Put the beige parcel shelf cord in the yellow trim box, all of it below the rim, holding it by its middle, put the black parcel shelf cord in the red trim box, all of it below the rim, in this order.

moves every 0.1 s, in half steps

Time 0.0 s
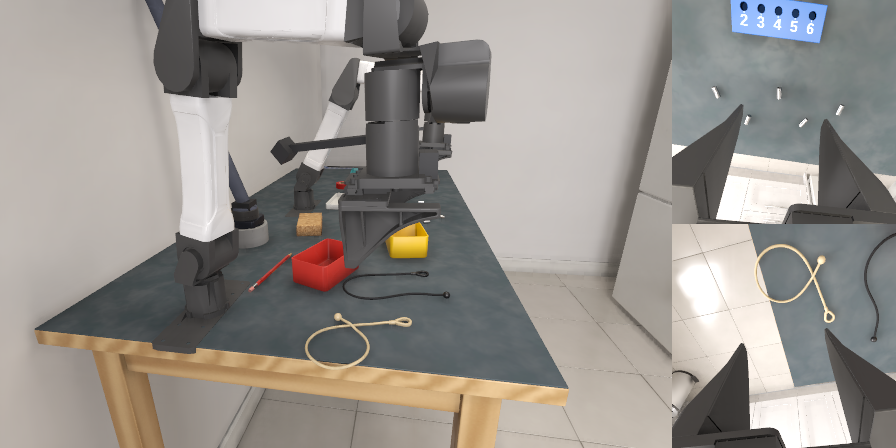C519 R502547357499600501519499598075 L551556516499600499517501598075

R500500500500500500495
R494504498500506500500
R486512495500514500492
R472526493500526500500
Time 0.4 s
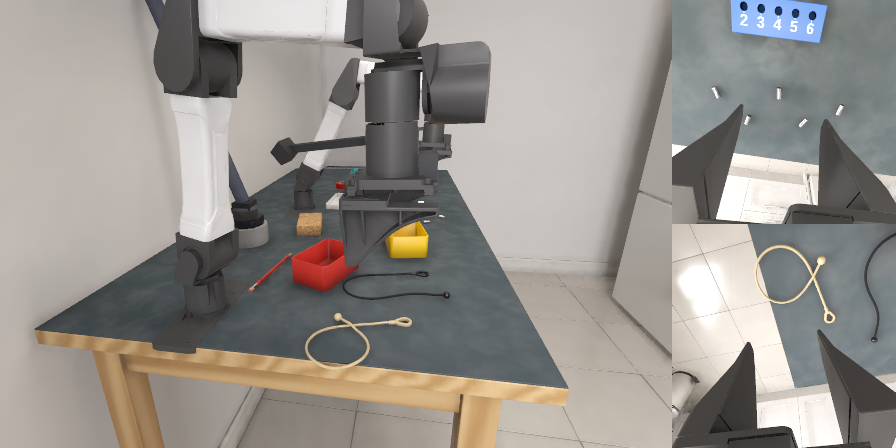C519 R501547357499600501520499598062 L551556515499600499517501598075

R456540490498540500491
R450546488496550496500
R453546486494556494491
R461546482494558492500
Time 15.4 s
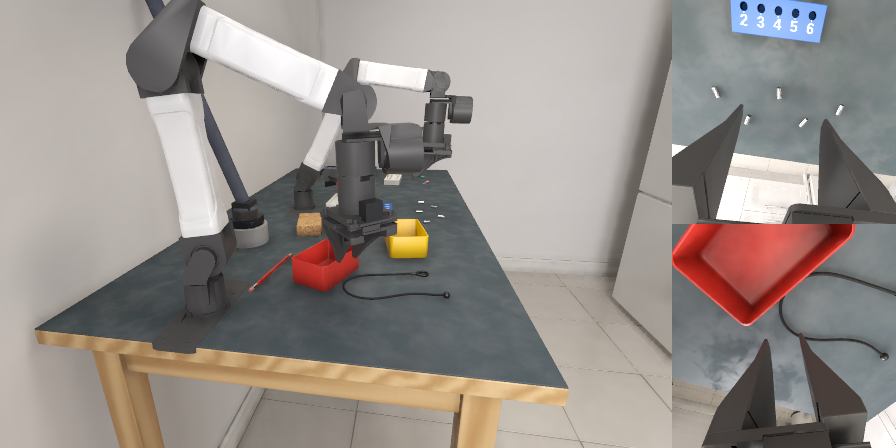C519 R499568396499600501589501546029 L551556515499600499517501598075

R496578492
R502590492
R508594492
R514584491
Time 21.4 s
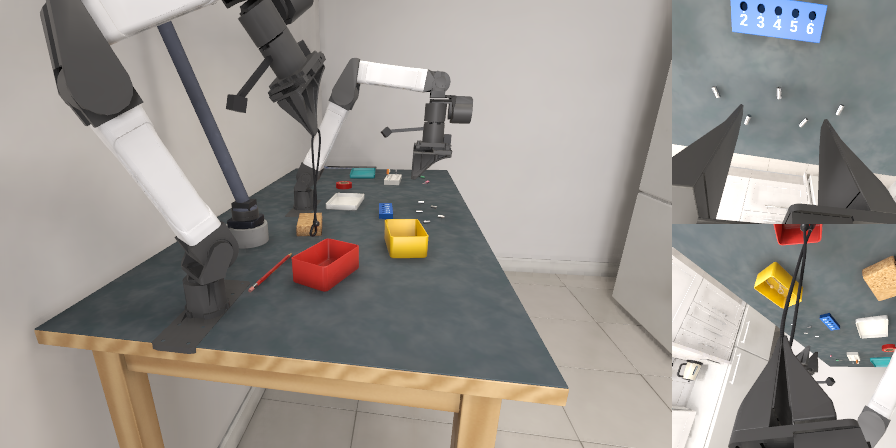C519 R488517415546583530419525553002 L551556515499600499517501598075

hold
hold
hold
hold
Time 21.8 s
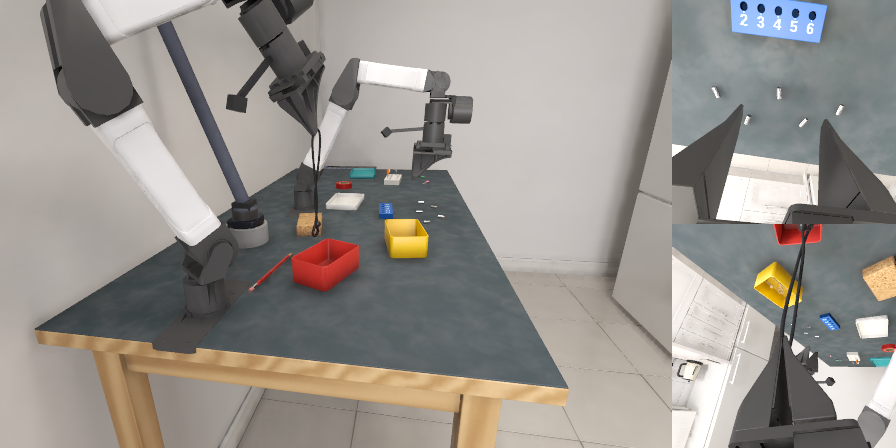C519 R488517415546583530419525553002 L551556515499600499517501598075

hold
hold
hold
hold
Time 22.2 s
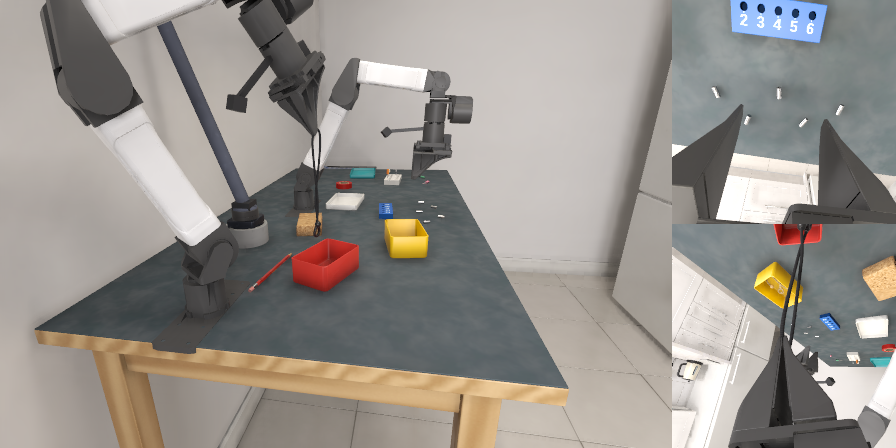C519 R488517415546583530419526553002 L551556515499600499517501598075

hold
hold
hold
hold
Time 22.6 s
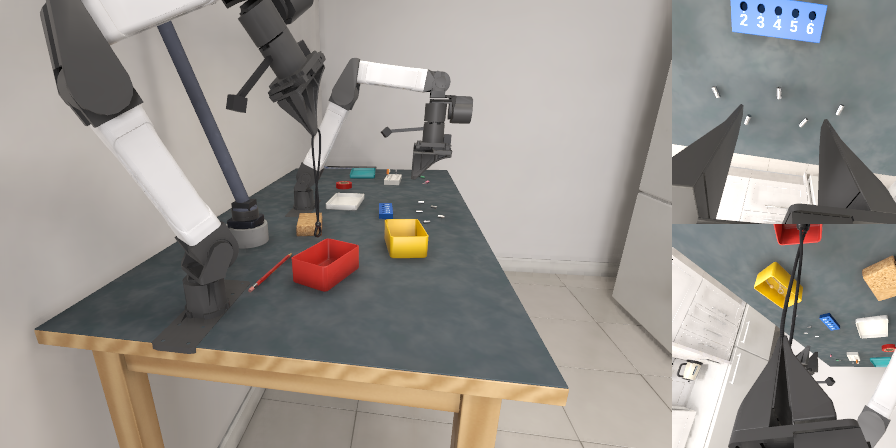C519 R488517415546583530419526553002 L551556515499600499517501598075

hold
R492506494496496502500
R490522494494496508500
R480550493487496517500
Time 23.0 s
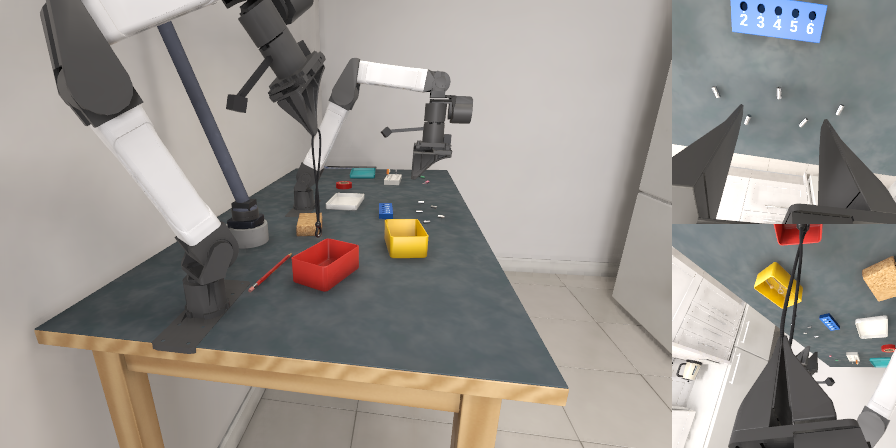C519 R488518415546584529419526553002 L551556515499600499517501598075

R468582497483496529500
R460604502480496537500
R464612508482496541500
R490604500480498537500
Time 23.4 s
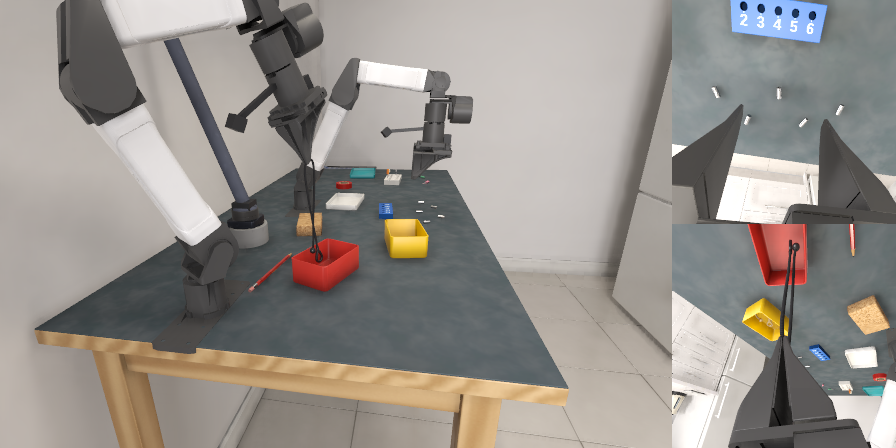C519 R483531414531593520415517549002 L551556515499600499517501598075

R527592485481500531500
R559582470481502521500
R578580463481500517500
R561590473483496517500
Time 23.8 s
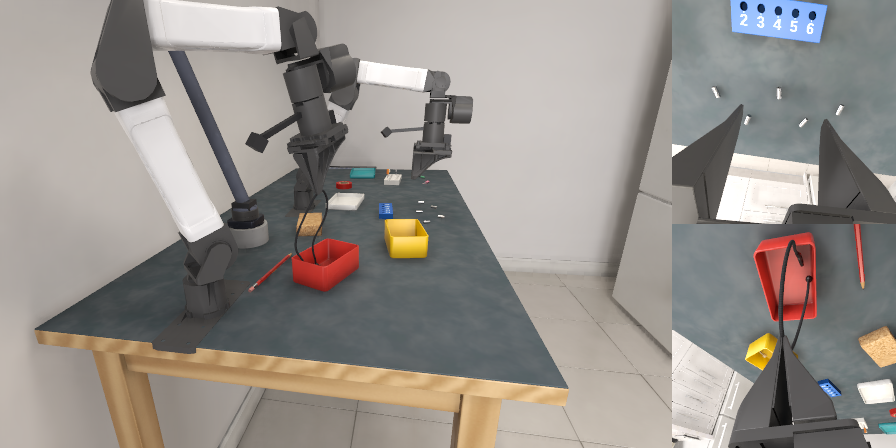C519 R489543409518598509415511552002 L551556515499600499517501598075

R535604487485492521500
R506614504487490525500
R487616513489492526500
R483612519493496520500
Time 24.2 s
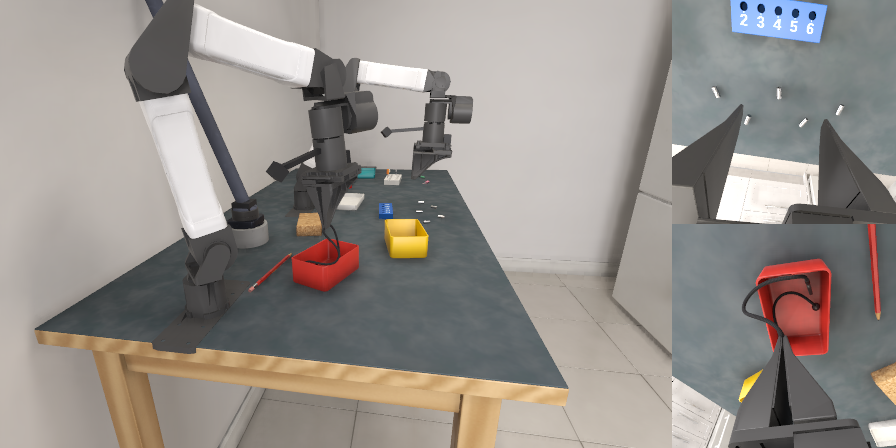C519 R491557407506600501413505549002 L551556515499600499517501598075

R483606523497496514500
R489602524
R495596522
R501586520
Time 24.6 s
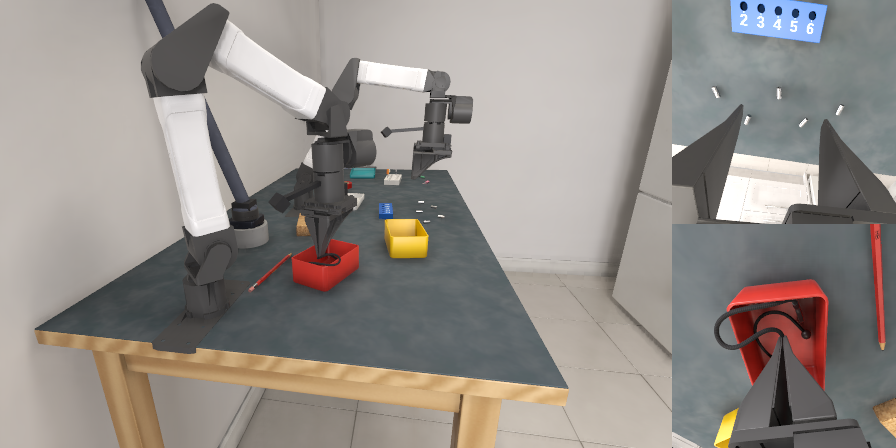C519 R487572408498600497412500547002 L551556515499600499517501598075

R503572520
R507550518
hold
hold
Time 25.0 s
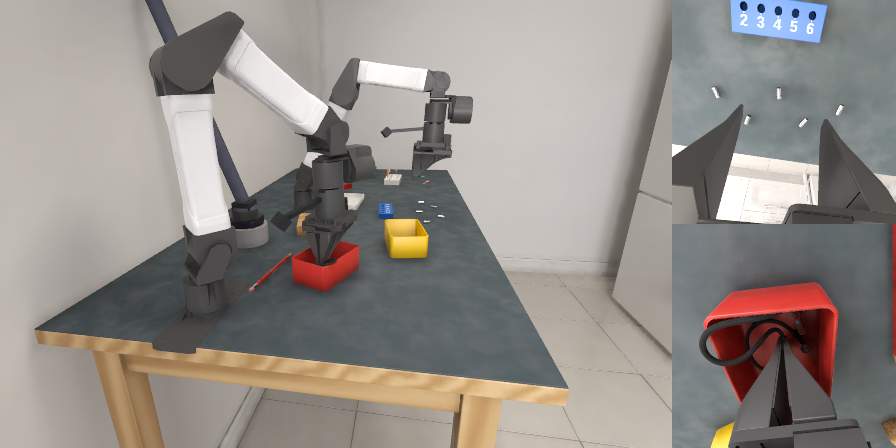C519 R488580410500600499412500547002 L551556515499600499517501598075

R502512510
hold
hold
hold
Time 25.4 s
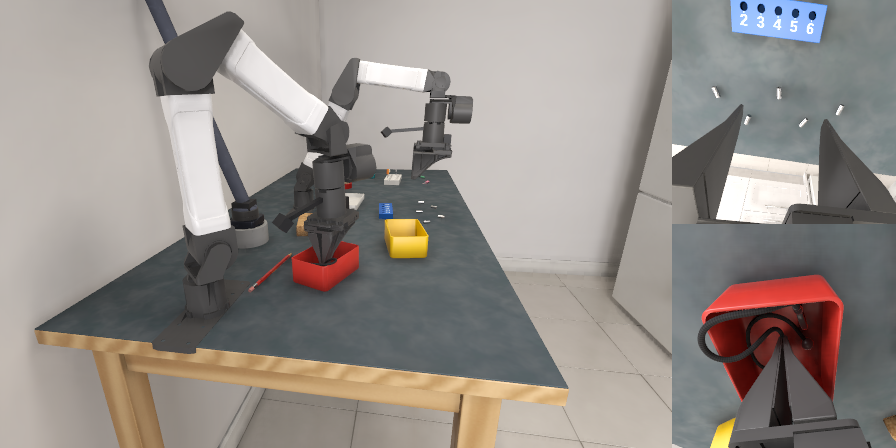C519 R489580410501600500412501547002 L551556515499600499517501598075

hold
hold
hold
hold
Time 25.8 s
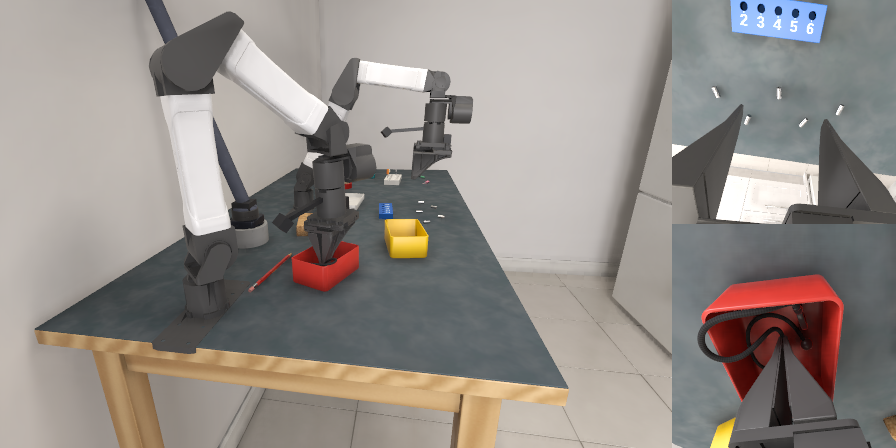C519 R489580411501600500412501547002 L551556515499600499517501598075

hold
hold
hold
hold
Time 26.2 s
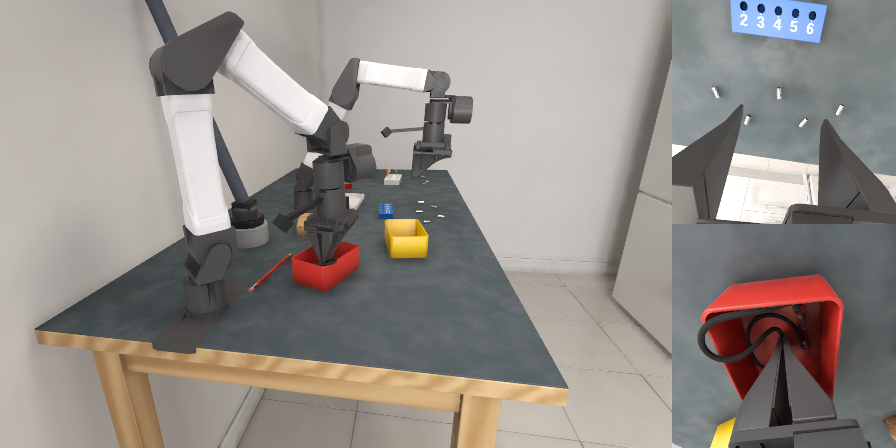C519 R489580411501600500412501547002 L551556515499600499517501598075

hold
hold
hold
hold
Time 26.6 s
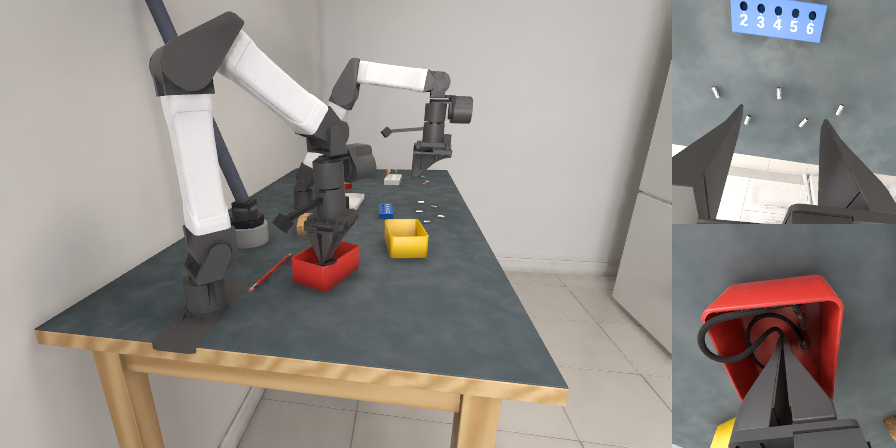C519 R489580411501600500412501547002 L551556515499600499517501598075

hold
hold
hold
hold
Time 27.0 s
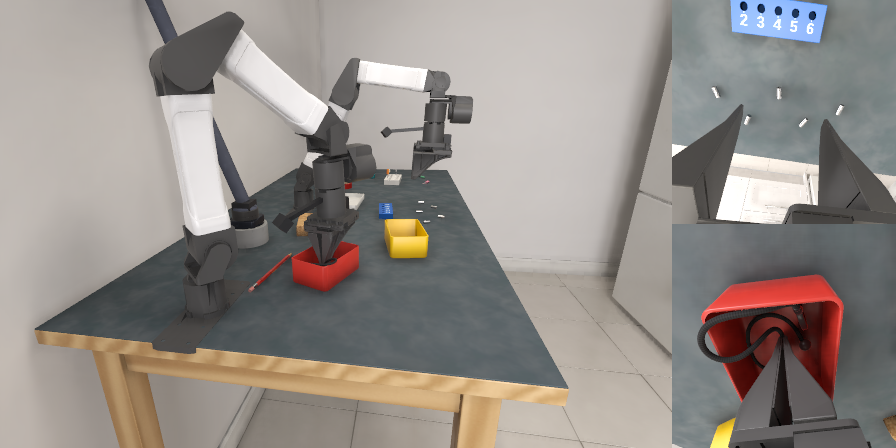C519 R489580411501600500412501547002 L551556515499600499517501598075

hold
hold
hold
hold
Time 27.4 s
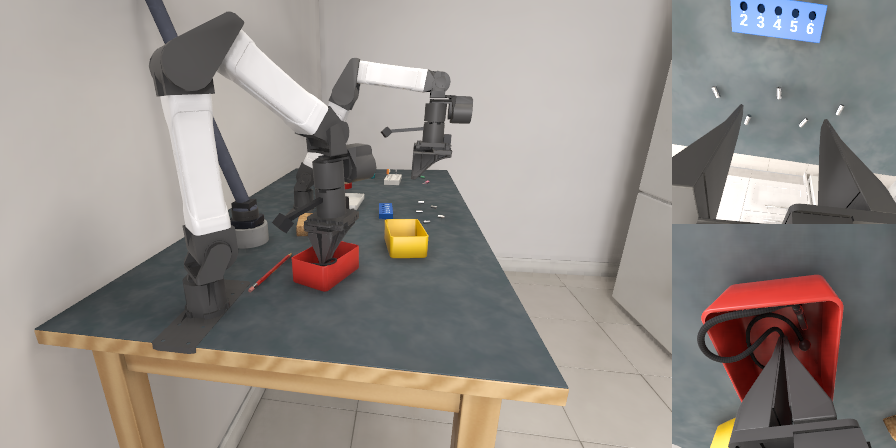C519 R489580410501600500412501547002 L551556515499600499517501598075

hold
hold
hold
hold
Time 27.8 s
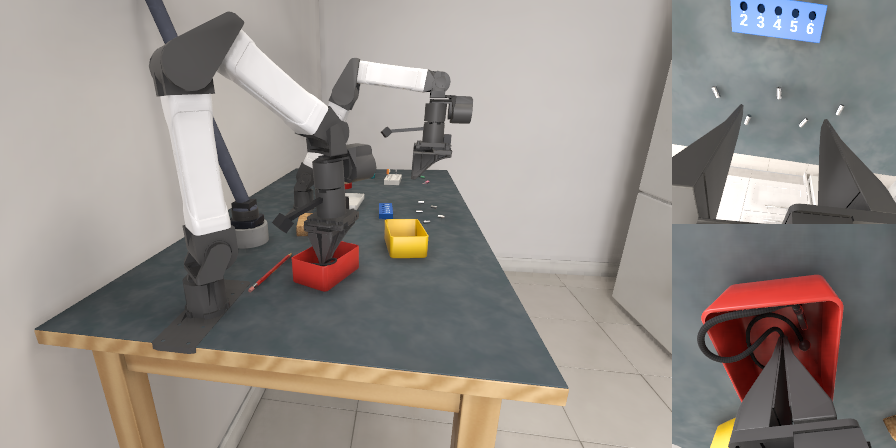C519 R489580410501600500412501547002 L551556515499600499517501598075

hold
hold
hold
hold
